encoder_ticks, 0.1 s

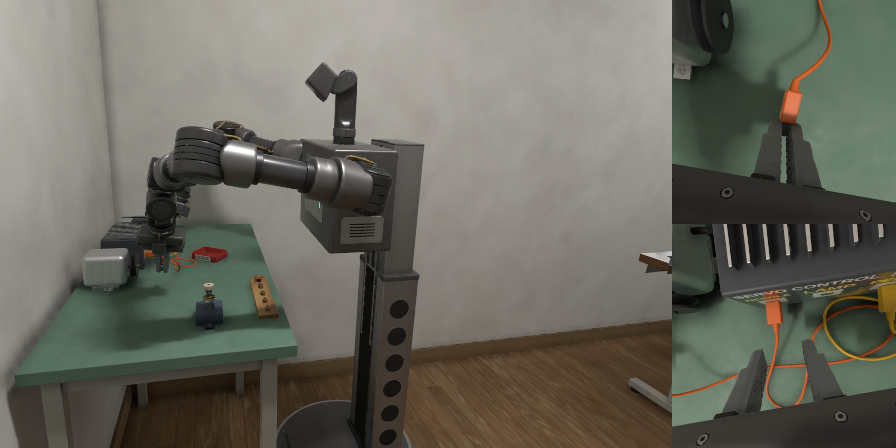R joints 106 46 -109 113 -63 -8 152, 558 -272 947, 34 14 -93, 10 -99 -11, 36. L joints 103 10 -111 93 -50 11 -101, 547 -7 931, 6 -34 -94, -99 11 -10, 7. Torso joints 704. Base. Camera 434 1203 1362, -29 -93 -25, -96 28 5
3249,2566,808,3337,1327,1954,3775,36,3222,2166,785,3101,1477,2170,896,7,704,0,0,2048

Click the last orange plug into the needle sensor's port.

3263,2622,828,3284,1341,2108,3648,36,3209,2131,809,3108,1531,2107,855,0,704,0,0,2048
